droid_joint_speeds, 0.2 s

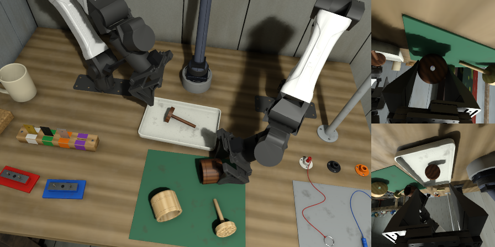R joints 54 -40 139 46 74 -25, 163 -114 107, 11 61 -79, -99 12 -5, 72. L joints 22 0 135 10 50 -44, 340 92 34, 16 -76 -63, 98 20 1, 64. Camera 704 7 741, -58 -3 -81, -11 99 5

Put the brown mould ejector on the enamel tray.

[-0.01, -0.05, -0.04, 0.23, -0.01, -0.02, 0.05, 0.00, 0.00, 0.00, 0.00, 0.00, 0.00, 0.21]
